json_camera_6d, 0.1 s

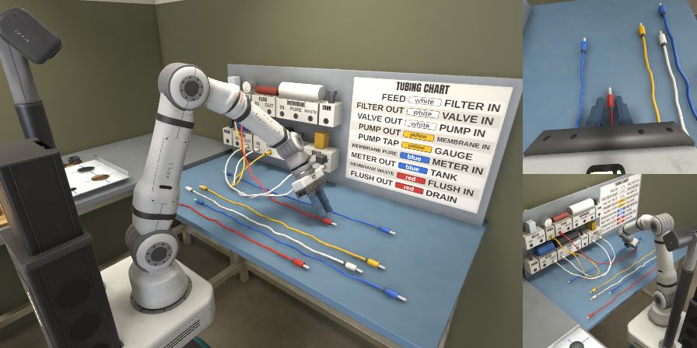R 193 110 956, 48 88 -3, -65 33 -69, 22. Camera 531, -2 -92 -40
{"arm": {"position": [0.193, 0.110, 0.956], "rotation": [0.594, -0.347, -0.726, -0.645, 0.333, -0.688], "gripper": 0.022}}

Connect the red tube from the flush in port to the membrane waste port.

{"arm": {"position": [0.194, 0.116, 0.957], "rotation": [0.594, -0.350, -0.724, -0.645, 0.330, -0.689], "gripper": 0.022}}
